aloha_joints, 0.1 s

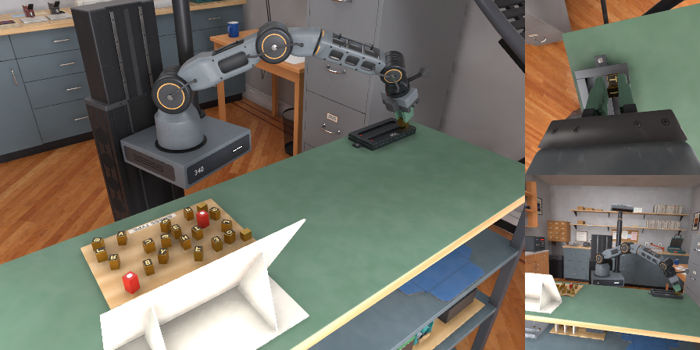R joints -37 59 50 23 49 132, 577 463 926, 14 48 -87, 96 -28 0, 19. Torso joints 469. Base. Camera 975 -764 1442, -53 67 -51, 79 61 -2
[-0.649, 1.030, 0.870, 0.404, 0.854, 2.299, 0.20, 0.469, 0.000, 0.000, 0.000]

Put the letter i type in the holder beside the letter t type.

[-0.649, 1.046, 0.870, 0.410, 0.837, 2.289, 0.00, 0.469, 0.000, 0.000, 0.000]
